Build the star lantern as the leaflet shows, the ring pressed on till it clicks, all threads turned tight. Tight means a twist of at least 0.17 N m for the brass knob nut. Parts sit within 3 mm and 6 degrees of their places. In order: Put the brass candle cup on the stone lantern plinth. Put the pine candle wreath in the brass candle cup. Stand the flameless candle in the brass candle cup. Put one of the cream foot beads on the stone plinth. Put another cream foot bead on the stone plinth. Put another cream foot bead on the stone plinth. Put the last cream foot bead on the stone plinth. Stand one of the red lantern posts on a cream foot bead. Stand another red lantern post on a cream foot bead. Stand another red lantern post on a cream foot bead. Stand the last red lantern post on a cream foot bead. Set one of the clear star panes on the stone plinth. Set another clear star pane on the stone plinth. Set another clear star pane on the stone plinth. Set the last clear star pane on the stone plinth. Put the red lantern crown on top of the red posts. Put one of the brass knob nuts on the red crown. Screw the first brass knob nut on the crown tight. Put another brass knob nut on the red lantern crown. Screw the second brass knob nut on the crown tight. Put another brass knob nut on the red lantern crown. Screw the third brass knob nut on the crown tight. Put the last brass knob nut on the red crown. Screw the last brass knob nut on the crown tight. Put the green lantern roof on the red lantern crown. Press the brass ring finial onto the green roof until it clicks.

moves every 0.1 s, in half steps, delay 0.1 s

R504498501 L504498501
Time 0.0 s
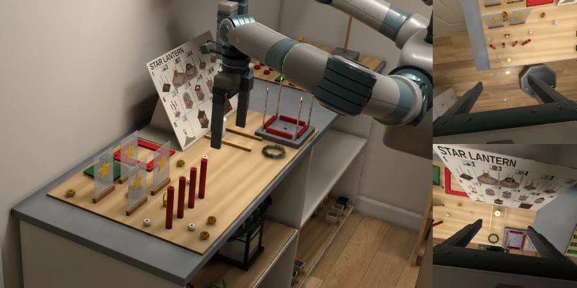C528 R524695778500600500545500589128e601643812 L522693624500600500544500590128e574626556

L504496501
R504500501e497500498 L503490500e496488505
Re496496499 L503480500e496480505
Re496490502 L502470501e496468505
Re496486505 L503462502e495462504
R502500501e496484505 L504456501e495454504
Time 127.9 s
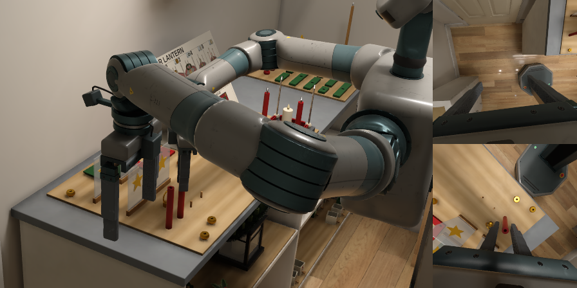C528 R496741642501600500515500401019e549664708 L477673500500600500537500593128e534606437

R502498501
hold
R502498501502500501496
hold
hold
hold
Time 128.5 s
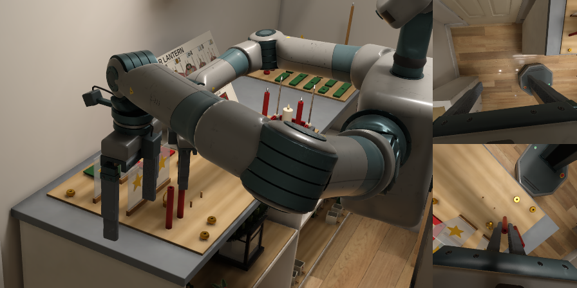C528 R496741641501600500516500401017e549664707 L477673500500600500537500593128e534606437

R503474502
R505450504
R510428510
R517418521500500500500
R531418539
R545420560498498499500
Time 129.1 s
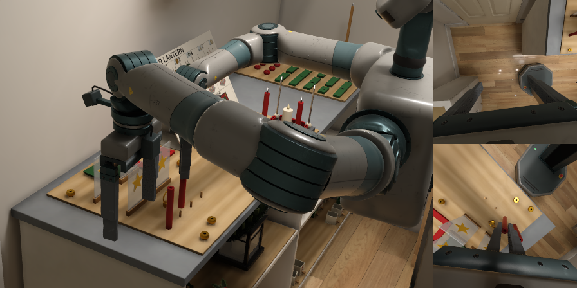C528 R497730643500600500515500401016e551657711 L477673500500600500537500593128e534606437

R567432590
R582444612500496500500e605466584
R596454628500496500500e624466589
R598458632501496498500
R599460633500496497500
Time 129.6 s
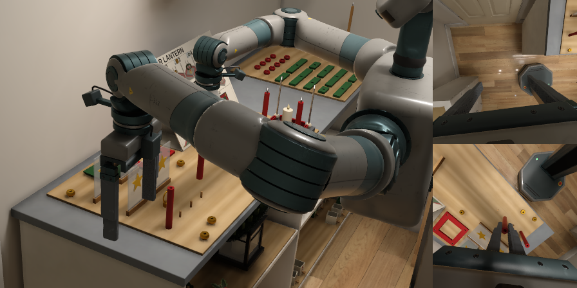C528 R512717663499600500517500402016e573650728 L477673501500600500537500593128e534606437

R596460633500496497500
R598462635501494498500
R598462635e650486545
R598462635501496498500e650486535
R599462633501496498500e650486525
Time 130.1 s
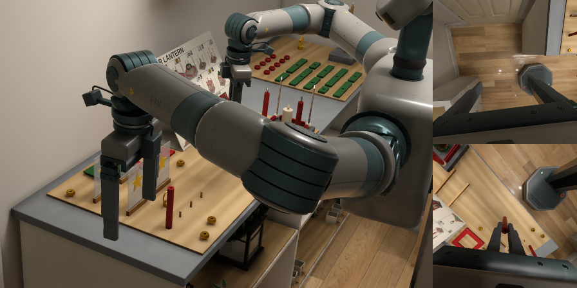C528 R533709694500600500521500402016e605647740 L477673501500600500537500593128e534606437

R599464633501496498500e649490517
R598460632501496498500
R598460632501496498500
R598460632501496498500
R598462632501496498500
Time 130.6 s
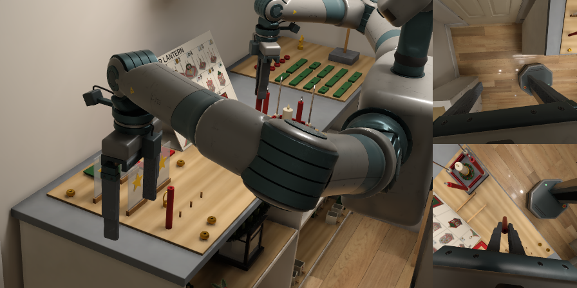C528 R551702719501600500524499403016e635645741 L477673501500600500537500593128e534605437

R596460633501496498500
R598462632501496498500
R598460632503496500500
R598462632503496500500
R598460632503496500500
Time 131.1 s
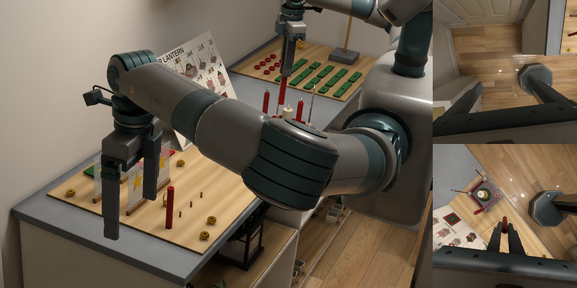C528 R571694746501600499527499404016e654646738 L477673501500600500537500593128e534605437

R598462632501496498500
R596462633501496498500
R596466633501494498500
R593476628
R573506598
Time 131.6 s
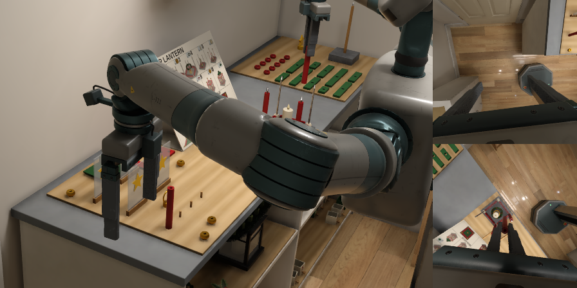C528 R591687774501600499530499405016e661646736 L477673501500600500537500593128e534605437

R549534564504498498500
R524542531
R509536512
R502524501e504508501
R501516498e502508501
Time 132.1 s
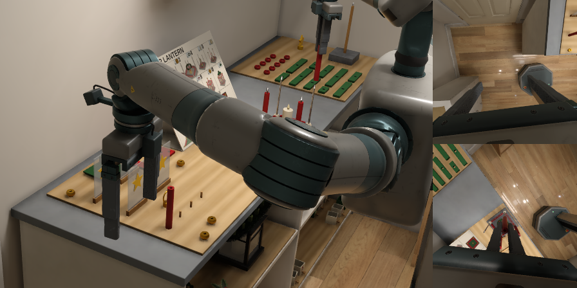C528 R599692785502600500531500405016e664646735 L477673501500600500537500593128e534605437

R500510497
hold
hold
R501498498
hold
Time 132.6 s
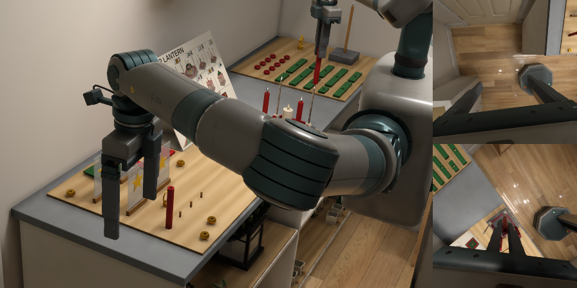C528 R599694785502600500531500405016e664647735 L477673501500600500537500593128e534606437

hold
hold
hold
R501496493
hold
hold
hold
R501498498
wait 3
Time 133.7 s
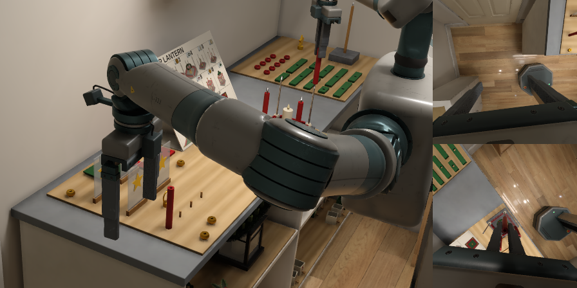C528 R599694785502600500531500405016e664647735 L477673501500600500537500593128e534606437

hold
hold
R501500498
R503502500
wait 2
R501502498
R501506498
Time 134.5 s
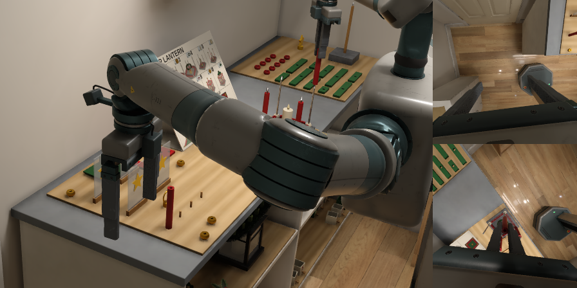C528 R599695785502600500531500405016e664647735 L477673501500600500537500593128e534606437

R501510498
R501510498
hold
hold
hold
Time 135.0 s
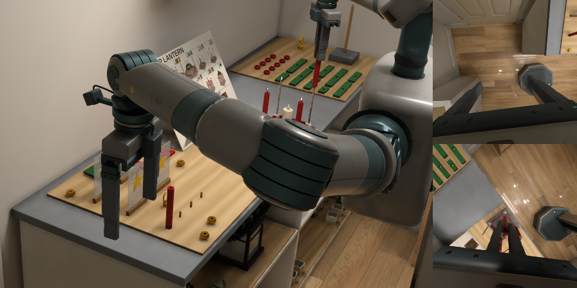C528 R599697785502600500531500405016e664647735 L477673501500600500537500593128e534606437

hold
R502522497
R502546497
R502570497
R501580498500500503500
R501586498
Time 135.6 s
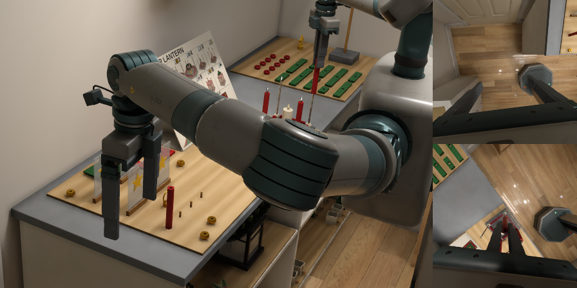C528 R599707785502600500531500405016e666647734 L477673501500600500537500593128e534606437

R502586497
R502586497
R502584497
R501576498
R501564498
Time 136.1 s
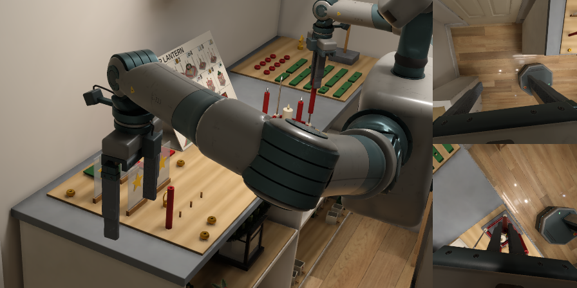C528 R599725785501600500531500405016e666648734 L477673501500600500537500593128e534606437

R502546497
R502530497
hold
R501504498
hold
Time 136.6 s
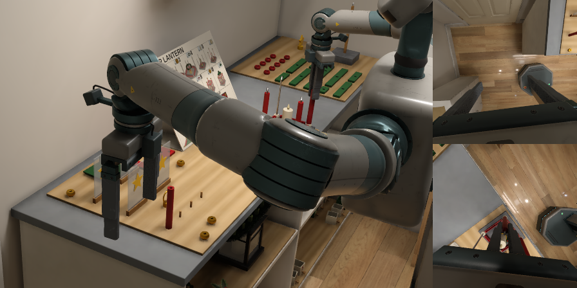C528 R599732785501600501531500405016e666649734 L477673501500600500537500593128e534606437

hold
R501498498500500500510
R501498498500500500509
hold
R501498498
R501482498
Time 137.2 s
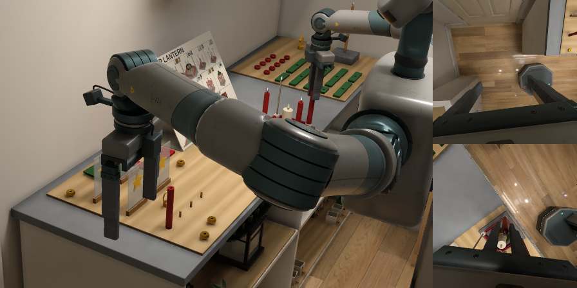C528 R599732785501600500531500405025e665649734 L477673501500600500537500593128e534606437

R501450498
R495414491500498500500
R487384477500494500500
R468396447500486500500
R440434411500476500500
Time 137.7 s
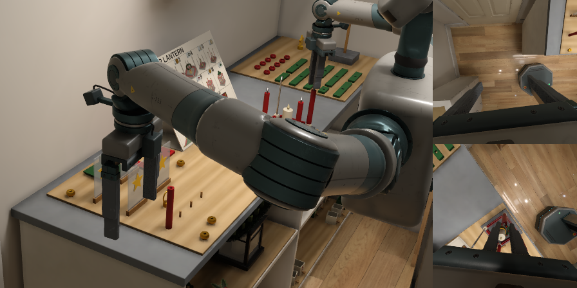C528 R597716782500600501534500406025e667647733 L477673501500600500537500593128e534606437

R419478379500468500500
R406502364500464500500
R405510358498462499508
R404512357497462500500
R404512357497462500500
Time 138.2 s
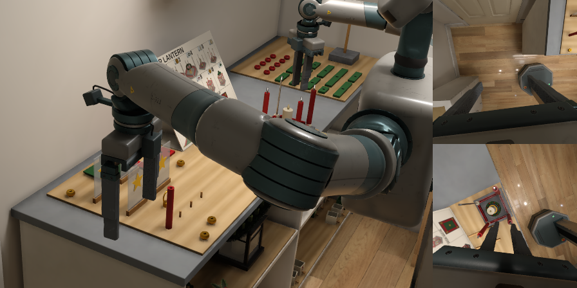C528 R579714756501600502556501417033e661648736 L477673501500600500537500593128e534605437

R404512357497462500500
R405512355497462500500e406514526
R404512357497462500500e395512525
R404512357499460502500
R404512357499460502500
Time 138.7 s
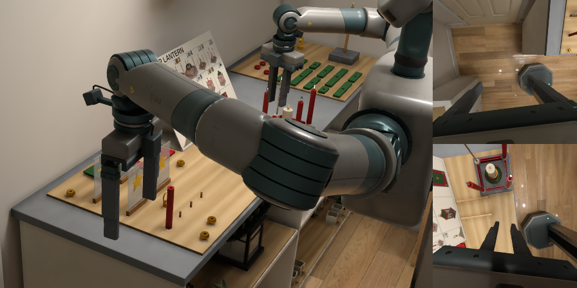C528 R556717724501600501578500438033e642651740 L477673501500600500537500593128e534606437

R405512358499462502500
R405512358497462500500
R405512358497462500500e342516491
R404512359497462500500e335512481
R404510359499462502500e334512469
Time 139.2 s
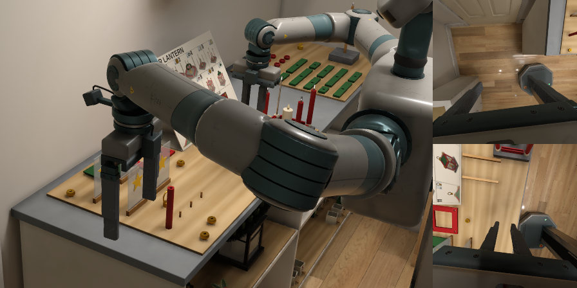C528 R538720698501600500591500459033e611654740 L477673501500600500537500593128e534606437

R404510359499462502500
R405510358499462502500
R407512359499462502500
R407512359499462502500
R406512361499462502500
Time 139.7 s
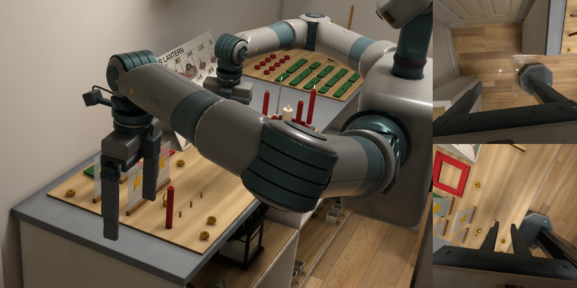C528 R518723669500600500599500485033e577658729 L477673501500600500537500593128e534606437

R406512361499462502500e357508407
R406510361499462502500
R407510362499462502500
R411510367499464502500
R423508384499468502500
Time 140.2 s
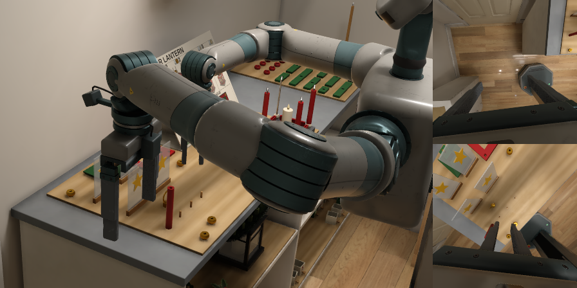C528 R498725640501600500599499512033e548660708 L477673500500600500537500593128e534606437

R442506412499476502500
R463502443499484502500
R482500474
R495500491
hold
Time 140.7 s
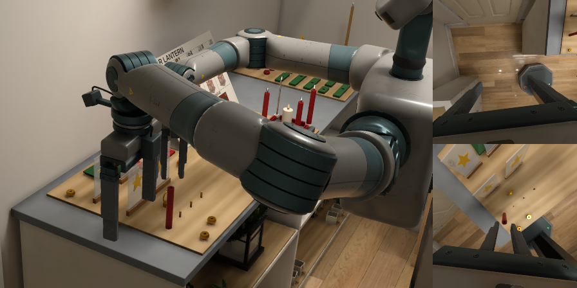C528 R489726627501600500597499524033e539660696 L477673500500600500537500593128e534606437

hold
hold
hold
hold
hold
hold
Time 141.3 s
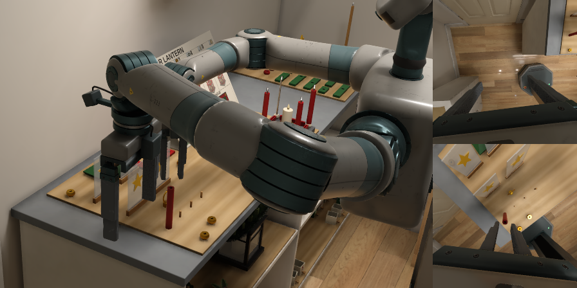C528 R489726627500600500597500524033e539661696 L477673500500600500537500593128e534606437

hold
R503498502
R504498505
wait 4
R503522502 Le494490501
R502546504500500503500
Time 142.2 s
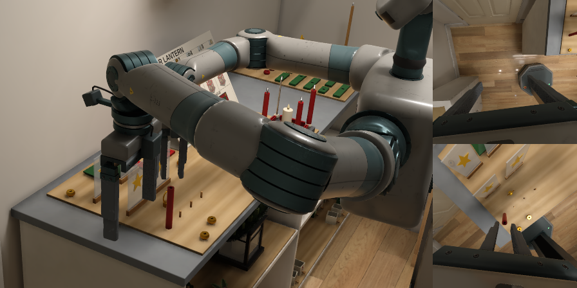C528 R489726628500600500597500524033e539661697 L477673500500600500537500593128e534606437

R504568505
R502572504
R503560502
R502542501
R503522500500498500500
